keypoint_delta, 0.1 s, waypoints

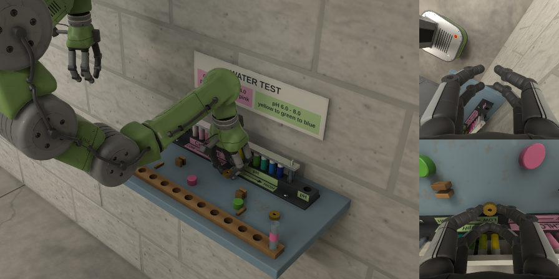R 61 746 1032, 14 98 16, -75 0 66, 18, tips 18 -15 147, 18 19 147, -18 7 143, -18 -4 143. L -335 614 1285, 0 100 0, 20 0 98, 16, tips 18 16 146, 18 -16 147, -18 -16 147, -18 16 147. Base. Camera 770, 0 54 84, 100 -1 0

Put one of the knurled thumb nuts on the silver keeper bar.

R497446505491499510512499491t500515493i500477490m500489495r500510495 L500500500501500504499500496t500501500i500500500m500500500r500501500 B500500500
